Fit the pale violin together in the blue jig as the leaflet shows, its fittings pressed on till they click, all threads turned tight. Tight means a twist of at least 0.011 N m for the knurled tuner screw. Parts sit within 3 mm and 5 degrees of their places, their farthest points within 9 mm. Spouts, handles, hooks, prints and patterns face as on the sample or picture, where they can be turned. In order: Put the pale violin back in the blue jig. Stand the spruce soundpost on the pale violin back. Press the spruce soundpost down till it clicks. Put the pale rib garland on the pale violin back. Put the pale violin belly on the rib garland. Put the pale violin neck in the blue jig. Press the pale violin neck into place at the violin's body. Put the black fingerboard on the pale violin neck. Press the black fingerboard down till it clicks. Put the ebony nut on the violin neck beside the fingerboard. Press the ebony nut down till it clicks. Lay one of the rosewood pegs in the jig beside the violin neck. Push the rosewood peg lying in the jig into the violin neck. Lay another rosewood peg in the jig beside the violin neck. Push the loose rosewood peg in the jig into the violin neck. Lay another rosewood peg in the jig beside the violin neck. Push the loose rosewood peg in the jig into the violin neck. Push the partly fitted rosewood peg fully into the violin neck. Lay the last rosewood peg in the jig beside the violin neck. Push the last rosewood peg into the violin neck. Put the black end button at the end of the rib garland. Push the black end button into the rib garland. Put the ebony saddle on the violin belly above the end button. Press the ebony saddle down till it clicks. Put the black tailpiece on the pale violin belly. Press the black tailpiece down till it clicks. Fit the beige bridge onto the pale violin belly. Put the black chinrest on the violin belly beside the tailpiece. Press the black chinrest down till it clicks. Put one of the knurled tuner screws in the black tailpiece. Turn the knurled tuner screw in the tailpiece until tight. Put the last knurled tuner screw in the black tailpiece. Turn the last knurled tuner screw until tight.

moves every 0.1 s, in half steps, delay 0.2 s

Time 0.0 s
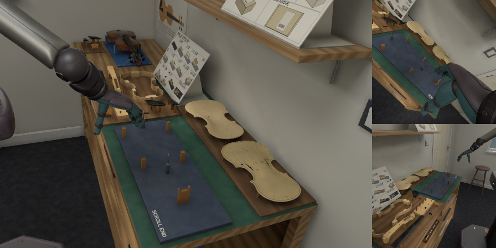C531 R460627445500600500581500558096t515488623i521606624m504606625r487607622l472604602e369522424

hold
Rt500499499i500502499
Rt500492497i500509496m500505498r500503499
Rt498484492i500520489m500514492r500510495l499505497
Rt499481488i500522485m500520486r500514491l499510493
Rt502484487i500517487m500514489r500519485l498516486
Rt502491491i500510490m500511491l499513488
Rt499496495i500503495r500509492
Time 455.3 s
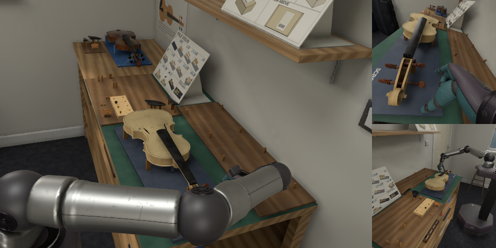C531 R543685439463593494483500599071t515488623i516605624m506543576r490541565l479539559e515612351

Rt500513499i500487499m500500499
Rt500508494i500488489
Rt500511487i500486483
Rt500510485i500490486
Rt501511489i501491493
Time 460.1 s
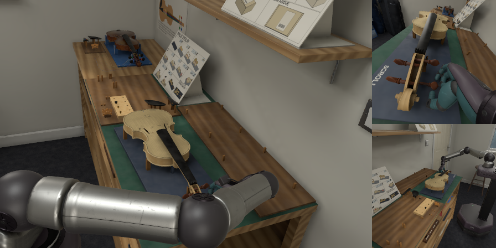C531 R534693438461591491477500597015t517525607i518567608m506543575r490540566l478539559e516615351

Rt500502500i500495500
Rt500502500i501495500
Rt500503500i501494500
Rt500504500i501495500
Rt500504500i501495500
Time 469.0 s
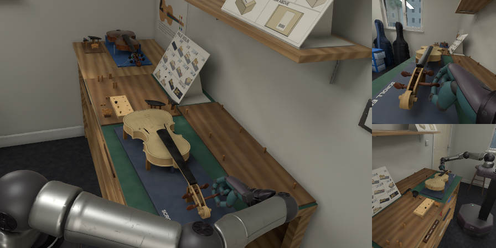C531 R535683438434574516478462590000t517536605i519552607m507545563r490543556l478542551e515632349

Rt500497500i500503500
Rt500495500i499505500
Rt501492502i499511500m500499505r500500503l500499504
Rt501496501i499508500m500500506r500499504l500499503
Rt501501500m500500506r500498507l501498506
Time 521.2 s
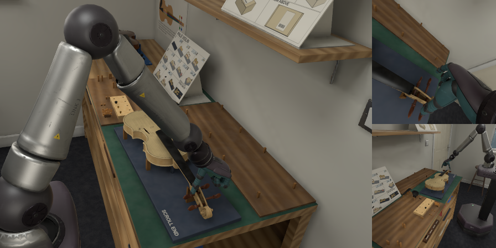C531 R531670435496600498591505541072t516488623i515606623m506544574r490540566l479539559e460548399

R498530496502498501500
R498528496
R498528499
R498524499
R498516499
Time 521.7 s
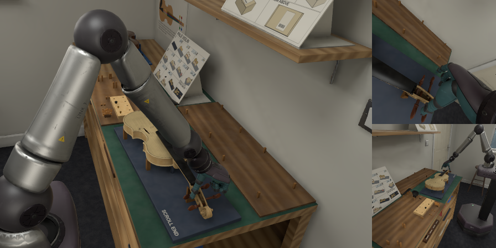C531 R531675435495600498591505542072t516488623i515606623m506544574r490540566l479539559e465550399

hold
hold
hold
hold
hold
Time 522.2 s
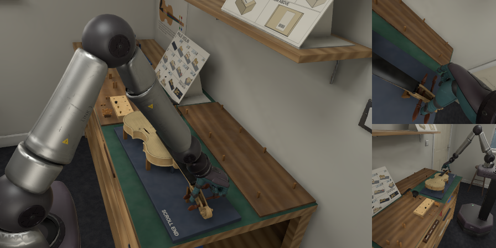C531 R531678435495600498591505542072t516488623i515606623m506544574r490540566l479539559e467551399

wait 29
R500502497t499503501i500497501
Rt499505501i500495502
hold
hold
Rt500502500i500497500
Rt500506501i500495501m500500499
Rt500502500i500499500m501500500
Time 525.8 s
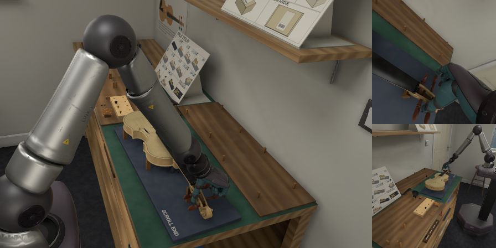C531 R531679435495600498591505542064t515493624i515601625m506544574r490540566l479539559e467551399

Rm500500501
Rt500499500i500500499m500500501
Rt500505501i500496501m500500499
Rt500504500i500497500m500500499
Rt500504501i500497501
Rt500507501i500493501m500500498r500500498l500500498
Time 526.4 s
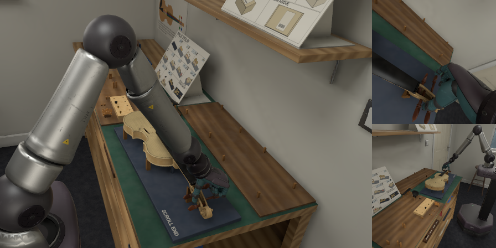C531 R531679435495600498591505542056t515498625i515596626m506544574r490540566l479539559e467551399

Rt500511501i500489501m500500497r500500497l501500497
Rm500500497
Rm500500497r500500497l501501497
Rt501510501m500500497r500500497
Rm500500497r500500497l500500498
Rm500500497r500500497l500500498
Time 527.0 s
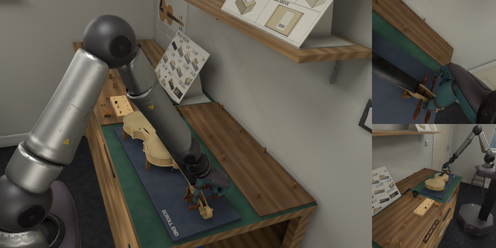C531 R531679435495600498591505542054t515500625i515594626m506544570r491540562l479540555e467551399

Rm500500497l500500498
Rm500500497r499501498l500501498
R497498497500500497500m500500497r499501498
R497496497502502494500m500501498l500501499
R497496497503502493500r500501499l500501499
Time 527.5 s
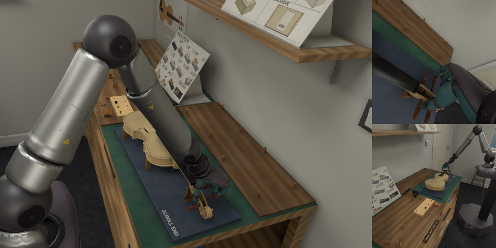C531 R531679435495600498591505542054t515500625i515594626m506544565r490540558l479540552e467551399

R498496496503502493500m500501499
Rr500502499
hold
hold
hold
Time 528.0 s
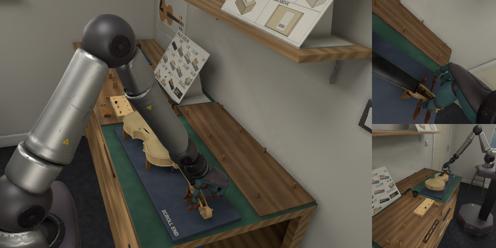C531 R531678435499600500591501541054t515500625i515594626m506545563r490542556l478542551e467551398

Rt501514501i501486501m500500501
Rt501530499i501470500m500500502r500500501l500500501
Rt503548493i504453493
Rt503551492i504450492m500499500
R503496500t504550488i504461487m500500499r500500499l500500499
Rt501495499i498518498m500500508r500498506l501498505
Rt500493498i497522497m500500508
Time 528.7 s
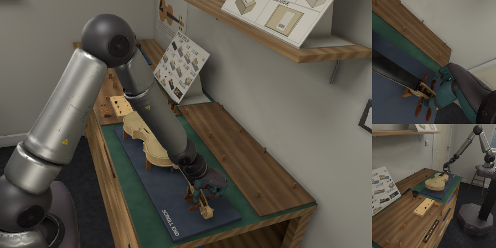C531 R531678434499600500591501541038t515507625i519576627m506544564r490543557l478542552e467551398

Rt502486498i495544498
Rt501491499i496517497m500499504r500500502
Rt500498500i498499500r500500502l500500502
Rt500503501i500491502r500500502
Ri501492502r500500502l500500502
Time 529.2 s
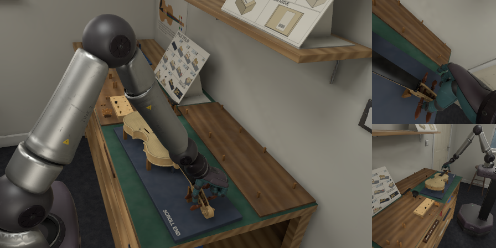C531 R531678435499600500591501541059t515498624i514600624m506543574r490541564l479540557e467551399

Rt500503500i501495501
hold
Ri500499500
hold
hold
Rt500495500i500505500
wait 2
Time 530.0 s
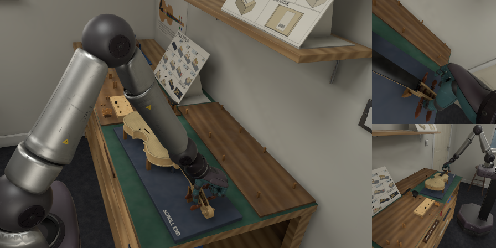C531 R531678435500600500591501541052t515501624i515593625m506543574r490541566l479540559e467551398

hold
R500492497
R500478497
R498460496500498500500
R498442496501494498500
R500442497503484500500t500514500i500488500
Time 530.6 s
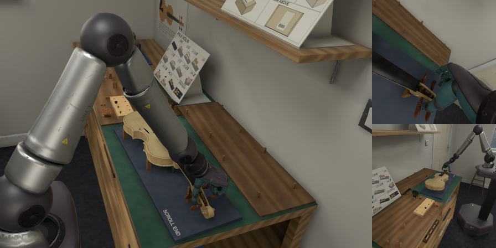C531 R531676435499600500591501541058t515497624i515596625m506543574r490541566l479540559e465550398

R501458496506472499500
R504476495506462499500t500513500i500489500
R504488495507456498500t500512500i500489500
R504490498508454496500t500511500i500488500
R504492498511452496500t500510500i500488500
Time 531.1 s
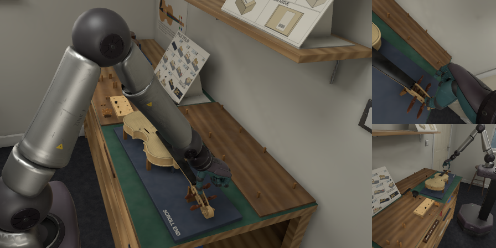C531 R532669434500600502582499558034t515513624i515581626m506543574r490541566l479540559e470546382

R505494497511450496500t500508500i500487500
R507494495511450496500t500509500i500489500
R507494495511450496500t500509500i500494500
R505494497510450498500t500504499i501493498e562570381
R505496497510448498500t502519494i504478492m500500498r500500498l500500498e555574393
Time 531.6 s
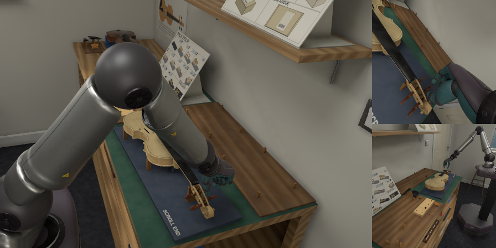C531 R532668434500600507558494582010t515528624i515563626m506543574r490541566l479540559e485554356

R505496497511448496500t501505498i501493498m500501500r500499500l500499500
R505498497511448496500t502515495i502487495m500500498r500500498l501500499
R505498497510450498500t499491503i498511504m500500501r500500502l501500501
R505500497510450498500t500498501i499504501r500500501
R505502497510450498500t499493503i498510503l500500501
